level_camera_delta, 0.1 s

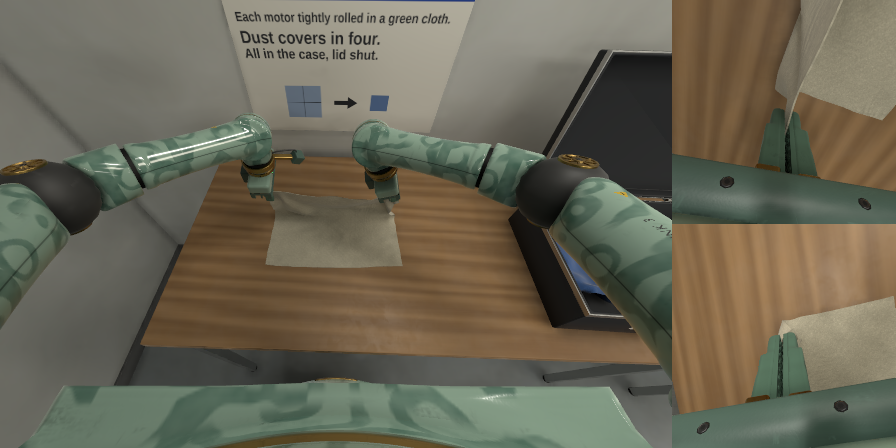R 149 491 440, 39 91 18, 1 19 -98, 2. L -175 503 453, -6 98 17, 2 17 -99, 2. Base. Head 0 54. Camera 628, 0 81 58, 100 0 0

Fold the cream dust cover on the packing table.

R499511479510500500498 L499510481510501500498 B500500500
